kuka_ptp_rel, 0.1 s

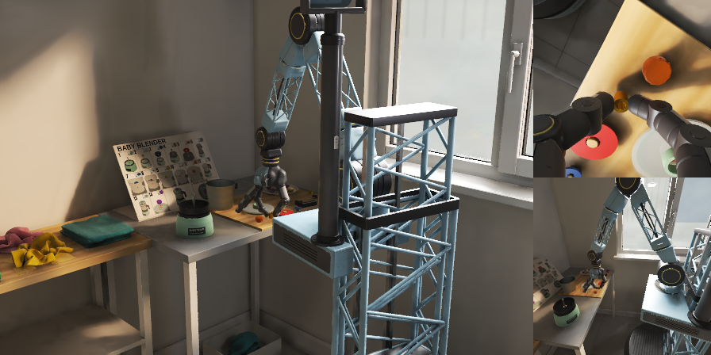R joints 0 26 0 128 0 27 -41, 562 3 43, 0 0 -100, 75 66 0, 12, tips 0 -20 176, 30 114 166, 0 15 178, -30 115 165. Torso joints 441. Base. Camera -1301 1128 776, 83 -49 -27, -51 -86 0

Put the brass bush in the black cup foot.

PTP_REL {A1 -0.08, A2 -1.91, A3 0.06, A4 -0.29, A5 -0.04, A6 2.18, A7 0.17}
GRIP(0.0)
